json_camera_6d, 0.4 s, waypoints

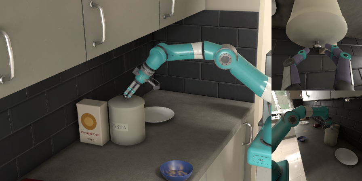R -29 9 1857, -58 71 40, -23 33 -91, 37, tips 0 -25 122, 10 26 123, -10 26 123. Camera 846, -4 -94 -33
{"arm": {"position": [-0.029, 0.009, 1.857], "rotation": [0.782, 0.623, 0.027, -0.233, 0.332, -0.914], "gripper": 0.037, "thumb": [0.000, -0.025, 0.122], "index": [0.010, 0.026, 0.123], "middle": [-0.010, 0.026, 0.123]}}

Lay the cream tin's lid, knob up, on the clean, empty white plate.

{"arm": {"position": [-0.040, 0.022, 1.863], "rotation": [0.792, 0.610, 0.022, -0.232, 0.334, -0.914], "gripper": 0.038, "thumb": [0.000, -0.027, 0.122], "index": [0.010, 0.026, 0.123], "middle": [-0.010, 0.026, 0.123]}}
